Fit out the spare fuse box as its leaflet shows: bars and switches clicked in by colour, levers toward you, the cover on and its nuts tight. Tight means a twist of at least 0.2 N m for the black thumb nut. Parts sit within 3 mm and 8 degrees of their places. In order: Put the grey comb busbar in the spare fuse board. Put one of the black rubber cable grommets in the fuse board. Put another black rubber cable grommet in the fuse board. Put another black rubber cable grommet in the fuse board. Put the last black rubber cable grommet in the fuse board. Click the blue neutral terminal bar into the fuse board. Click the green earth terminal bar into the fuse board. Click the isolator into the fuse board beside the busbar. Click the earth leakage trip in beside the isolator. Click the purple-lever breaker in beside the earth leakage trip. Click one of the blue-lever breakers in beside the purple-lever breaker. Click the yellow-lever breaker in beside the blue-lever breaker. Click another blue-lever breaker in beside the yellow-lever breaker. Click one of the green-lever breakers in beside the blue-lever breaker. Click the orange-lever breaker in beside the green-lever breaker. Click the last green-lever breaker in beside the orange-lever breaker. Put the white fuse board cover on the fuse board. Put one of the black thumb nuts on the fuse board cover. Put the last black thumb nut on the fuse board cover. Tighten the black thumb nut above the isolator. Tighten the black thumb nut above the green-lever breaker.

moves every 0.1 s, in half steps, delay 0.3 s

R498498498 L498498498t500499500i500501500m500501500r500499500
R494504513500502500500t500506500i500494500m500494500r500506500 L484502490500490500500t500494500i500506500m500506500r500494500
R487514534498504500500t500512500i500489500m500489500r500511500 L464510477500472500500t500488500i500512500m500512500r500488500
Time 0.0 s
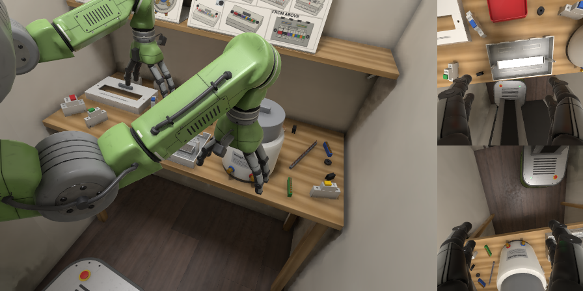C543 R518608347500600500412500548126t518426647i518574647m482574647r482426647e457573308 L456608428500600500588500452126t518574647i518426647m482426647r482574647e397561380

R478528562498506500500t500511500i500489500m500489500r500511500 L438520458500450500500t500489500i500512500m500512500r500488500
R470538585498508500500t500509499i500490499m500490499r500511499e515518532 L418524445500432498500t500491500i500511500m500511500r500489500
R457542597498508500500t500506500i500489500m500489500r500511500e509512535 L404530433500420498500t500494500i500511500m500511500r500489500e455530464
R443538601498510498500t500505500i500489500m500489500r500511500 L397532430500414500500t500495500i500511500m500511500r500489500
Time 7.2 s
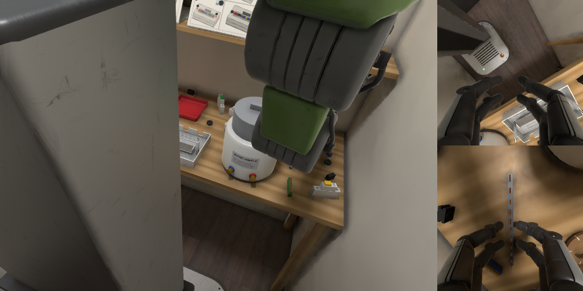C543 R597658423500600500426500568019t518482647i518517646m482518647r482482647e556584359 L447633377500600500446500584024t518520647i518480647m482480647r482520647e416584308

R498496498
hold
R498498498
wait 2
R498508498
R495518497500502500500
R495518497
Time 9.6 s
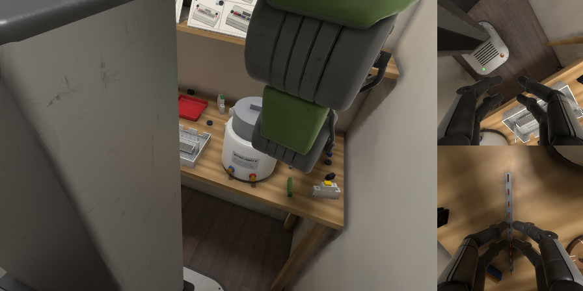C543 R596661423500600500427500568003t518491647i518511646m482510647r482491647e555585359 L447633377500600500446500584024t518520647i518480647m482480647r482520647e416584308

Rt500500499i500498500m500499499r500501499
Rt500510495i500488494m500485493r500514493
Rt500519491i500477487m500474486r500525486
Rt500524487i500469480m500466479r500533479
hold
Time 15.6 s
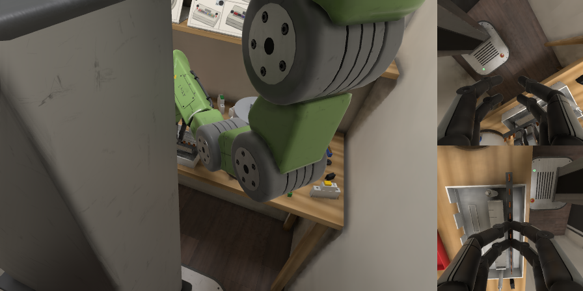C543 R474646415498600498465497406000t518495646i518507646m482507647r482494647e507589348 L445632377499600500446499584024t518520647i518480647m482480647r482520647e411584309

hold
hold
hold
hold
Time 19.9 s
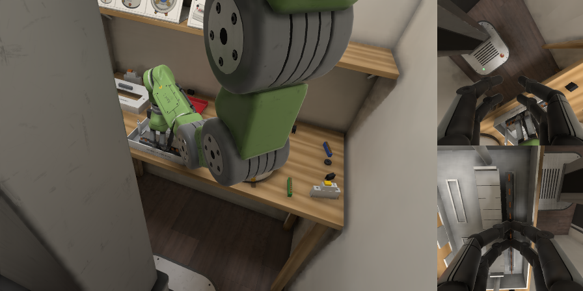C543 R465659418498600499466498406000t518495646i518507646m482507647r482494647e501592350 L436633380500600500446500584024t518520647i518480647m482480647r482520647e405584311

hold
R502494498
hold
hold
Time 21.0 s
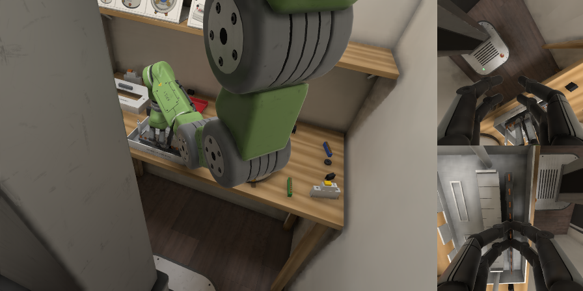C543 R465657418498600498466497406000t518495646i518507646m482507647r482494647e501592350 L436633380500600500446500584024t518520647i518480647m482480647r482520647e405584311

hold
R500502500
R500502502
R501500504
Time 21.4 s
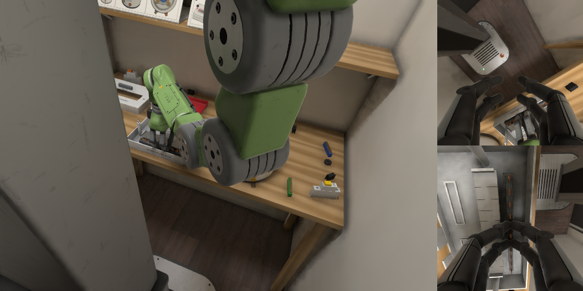C543 R465659417498600497465497406000t518495646i518507646m482507647r482494647e501592351 L436633380500600500446500584024t518520647i518480647m482480647r482520647e405584311

R501500504
R501498506
R501500504
hold
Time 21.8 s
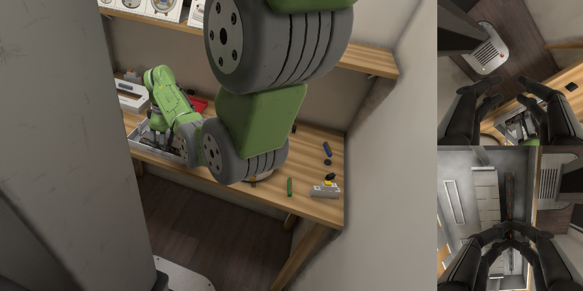C543 R464659418498600497465497406000t518495646i518507646m482507647r482494647e501592351 L436633380500600500446500584024t518520647i518480647m482480647r482520647e405584311

R502500500
R502500498
hold
hold
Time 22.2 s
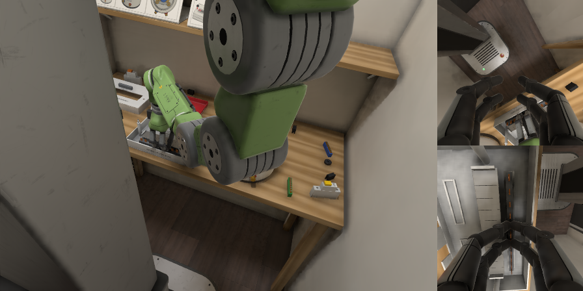C543 R464660418498600497465497406000t518495646i518507646m482507647r482494647e501592351 L436633380500600500446500584024t518520647i518480647m482480647r482520647e405584311

hold
Rt500494500i500506500m500506500r500494500
Rt500491500
Rt500490499i500506499m500505499
Rt500490500i500507500m500507500r500493500
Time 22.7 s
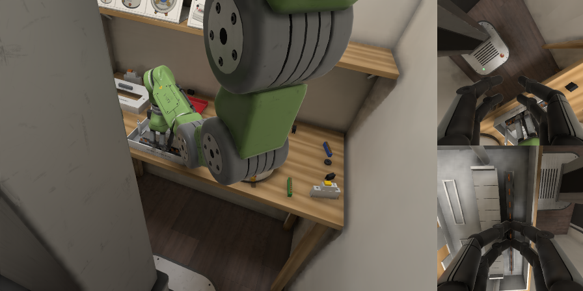C543 R464660418498600497465497406000t518494647i518507646m482507647r482494647e501592351 L436633380500600500446500584024t518520647i518480647m482480647r482520647e405584311

Rt500492503i500508502m500508502r500492502
Rt500496505i500508503m500508503r500493503
hold
hold
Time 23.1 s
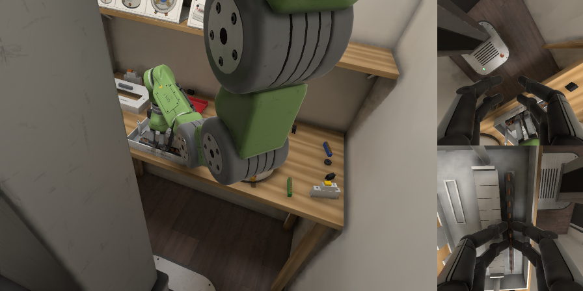C543 R464659418498600498465497406006t518488644i518510644m482511645r482490645e501592351 L436633380500600500446500584024t518520647i518480647m482480647r482520647e405584311

hold
hold
R503496495t500502500i500497500m500496500r500502500
R505478495500502498500t500501500i500499500m500499500r500501500 L501500504500498500500
R512450488500508500500t500500499i500501500m500501500r500500499 L507502519499482504500
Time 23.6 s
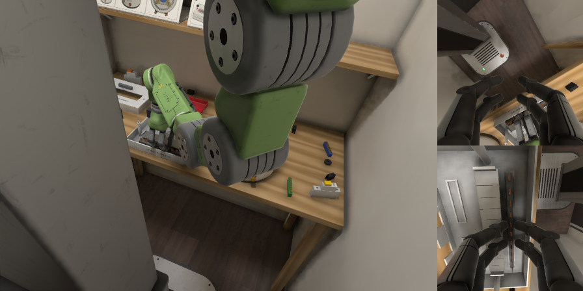C543 R464659418498600498465497406009t519490647i518514646m482515648r482488647e501592351 L436633380500600500446500584024t518520647i518480647m482480647r482520647e405584311

R523428477500520500500t500492499i500507500m500506499r500494499 L516504540495464511500
R550432453500540498500t500489499i500510500m500509499r500491500 L523506565495444519500
R575446433498558498500i500507500m500505499 L528508585497428523500
R592462418498570498500i500503500 L529510595499418524500
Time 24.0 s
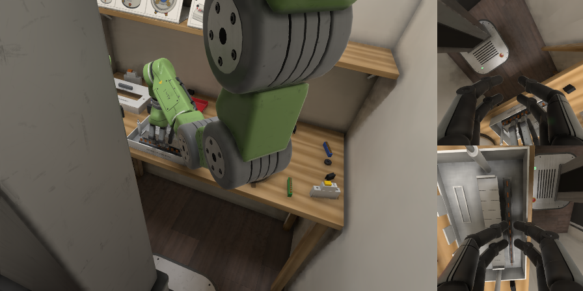C543 R467650416498600498459497409011t519488647i518515647m482515647r482487646e503591348 L437633384497600498436499577024t518520647i518480647m482480647r482520647e407587317

R595470414497574496500i500499500e529508449 L526510595504416526500e558490613
R595478412497572496500e520512459 L517510593507414523500e552478600
R595482412500572498500e520516457 L506510586511414521500e546478586
R596488408502570498500 L490510576514414516500e534488568
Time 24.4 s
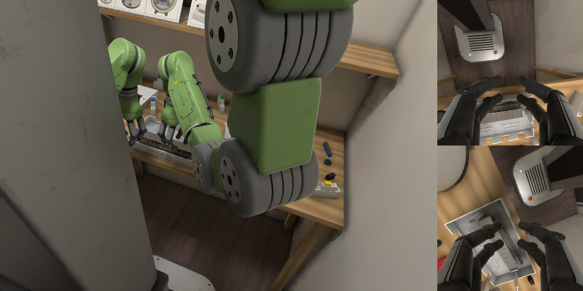C543 R484640401498600498423498436026t519479646i518522647m482520647r482480647e512594332 L442635403482598491406486532024t518520647i518480647m482480647r482520647e418589341

R596486408502566498500 L477508568520414511500e521494550
R594486408499562496500 L464508558523416503500e508504527
R592484410497560496500 L452510549526416496500
R593486412497558496500 L443516542525414492500
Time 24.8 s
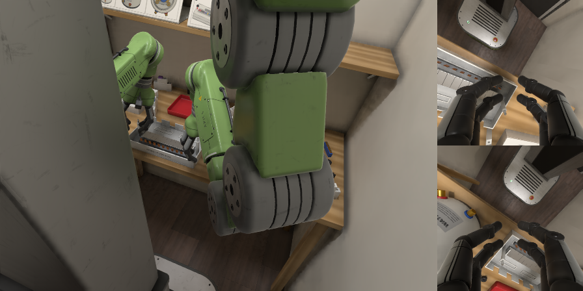C543 R503637383498600500402498480025t519479646i518520647m482520647r482480647e519598311 L441637419477596486408474470024t518520647i518480647m482480647r482520647e426586357

R588488419498554498500 L441522537525416488500
R572490435498544498500 L442534532522422487500
R550494453497532496500 L447544526518430485500e492534489
R527496474499518496500 L462550517512450488500
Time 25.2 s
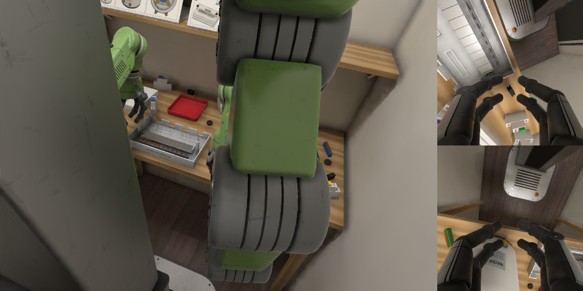C543 R522633366498600501402498520025t519479646i518520647m482520647r482480647e514595293 L431641429489599492442487419024t518520647i518480647m482480647r482520647e425592360

L479550509509470493500
L493540505506486497500
L498532500504494497500
L498520498
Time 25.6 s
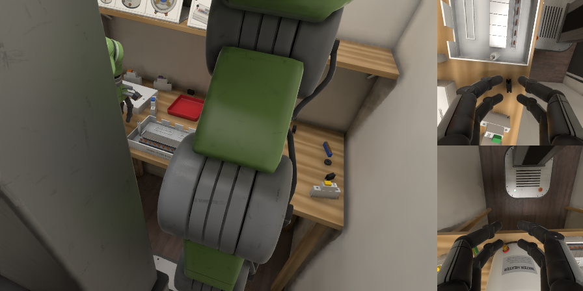C543 R529632360500600501406499535025t519479646i518520647m482520647r482480647e508593289 L423650434499600498476498403024t518520647i518480647m482480647r482520647e424598358

L498510498
hold
hold
L502500498
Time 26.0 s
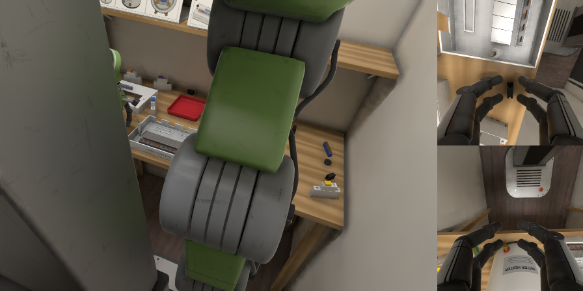C543 R529632360500600500406500535025t519479646i518520647m482520647r482480647e508593289 L423655434501600500479500402024t518520647i518480647m482480647r482520647e424599358

hold
L500502498e500488500
L498514498e500492498
L496528499500498502500
L497536496
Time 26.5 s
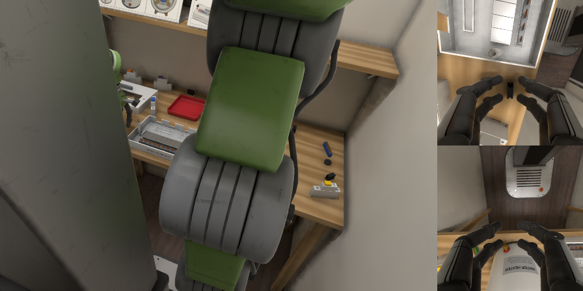C543 R529632360500600500406500535025t519479646i518520647m482520647r482480647e508593289 L423655434500600500479500402024t518520647i518480647m482480647r482520647e424599357

L500530498
L500520500
L500508500
L500504498
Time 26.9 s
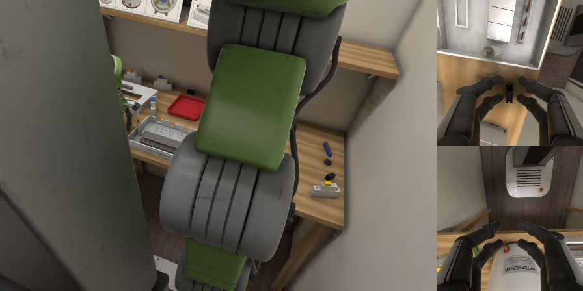C543 R529632360500600500406500535025t519479646i518520647m482520647r482480647e508593289 L422661434500600499480499402024t518520647i518480647m482480647r482520647e424599357

hold
hold
hold
hold
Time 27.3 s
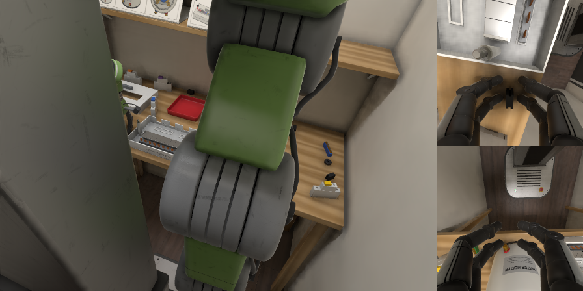C543 R529632360500600500406500535025t519479646i518520647m482520647r482480647e508593289 L422663434500600500480500402024t518520647i518480647m482480647r482520647e424600357

Lm500509500r500491500
Lm500516495r500484495
Lm500516495r500484495
Lm500516494r500484494
Lm500518491r500482491
hold
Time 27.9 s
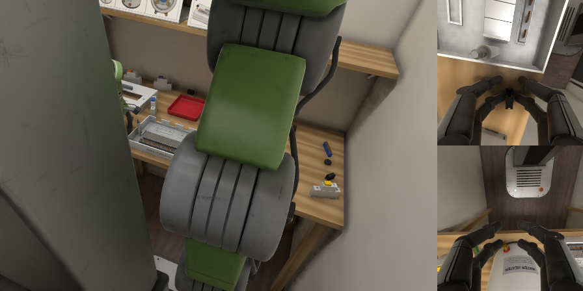C543 R529632360500600500406500535025t519479646i518520647m482520647r482480647e508593289 L422663434500600500480500402024t518520647i518480647m482488646r482513646e424600357

hold
Lr500483492
Lm500517492
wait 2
L500486500
L500470500
L505450503500502498500
L509438507499504496500
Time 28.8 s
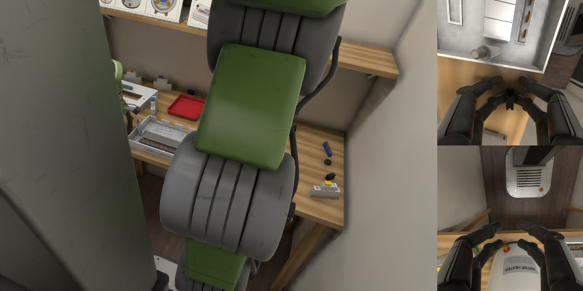C543 R529632360500600500406500535025t519479646i518520647m482520647r482480647e508593289 L422663434500600500480500402024t518520647i518480647m482488645r482512645e424599357

L525426519497508492500
L543422530494512489500
L565430545492514485500
L582450553492514483500
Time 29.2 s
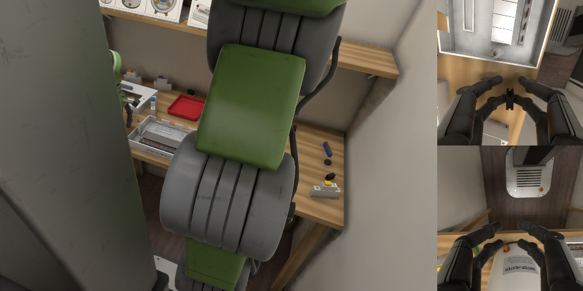C543 R529632360500600500406500535025t519479646i518520647m482520647r482480647e508593289 L424652435502600500478500402024t518520647i518480647m482488645r482512645e424597360

L592478554494510483500
L594502547496508482500
L584516539498504484500
L569522531500502488500
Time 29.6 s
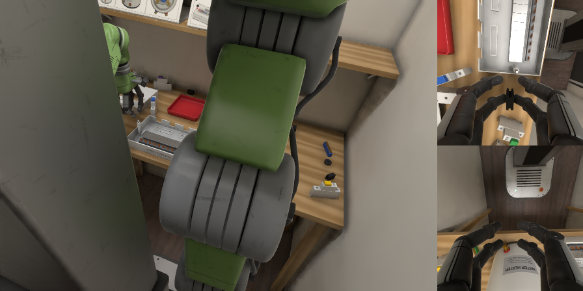C543 R529632360500600500406500535025t519479646i518520647m482520647r482480647e508593289 L438640444511599494469498405024t518520647i518480647m482488645r482512645e426592374

L549526521501502492500
L534528513501502494500
L519528505
R500500498 L508524501
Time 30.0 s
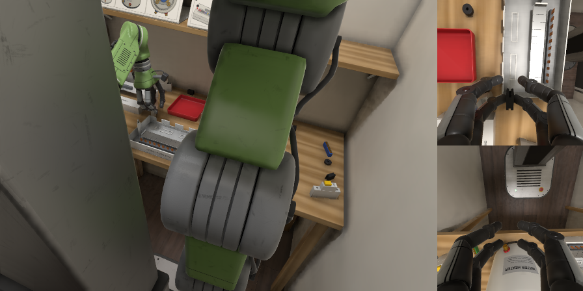C543 R529632360500600500406500535025t519479646i518520647m482520647r482480647e508593289 L455643452520598491465499406024t518520647i518480647m482488645r482512645e430593383

L502520498502500498500
L498514498
L498508498
L500504498
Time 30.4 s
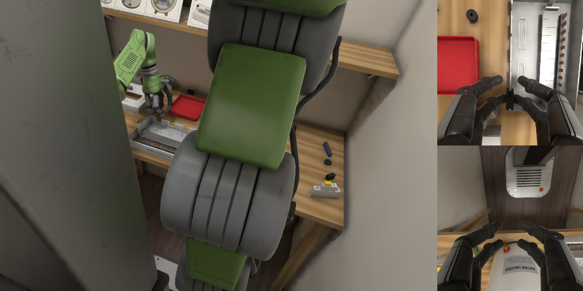C543 R529633360500600500406500535025t519479646i518520647m482520647r482480647e508593289 L458649453522597491465499406024t518520647i518480647m482488645r482512645e430594383

hold
hold
hold
hold
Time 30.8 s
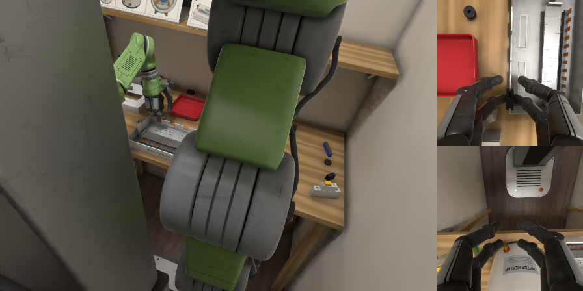C543 R529633360500600500406500535025t519479646i518520647m482520647r482480647e508593289 L458651453522597491465500406024t518520647i518480647m482488645r482512645e430595383

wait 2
L498498498
hold
L497496496
hold
L500498498
hold
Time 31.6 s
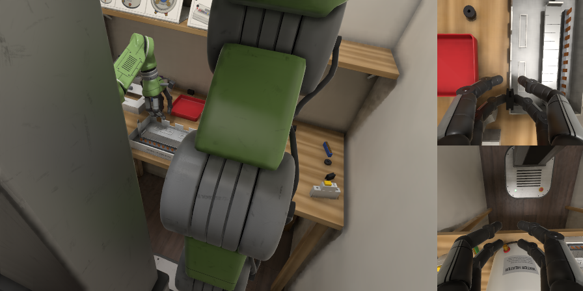C543 R529633360500600500406500535025t519479646i518520647m482520647r482480647e508593289 L458651453522597492465500406024t518520647i518480647m482488645r482512645e430595383

L500500498
L500506498500498500500
L499514496
L499514496
L500512498
L498506500
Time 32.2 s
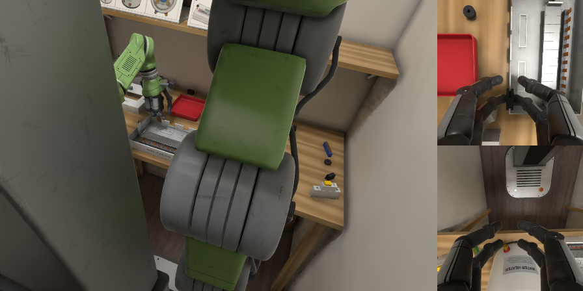C543 R529633360500600500406500535025t519479646i518520647m482520647r482480647e508593289 L458651453522597492466500406024t518520647i518480647m482488645r482512645e430595383

L496504501503500504500
L496504499506500513500
L498508498509500523500
L500510498510498529500
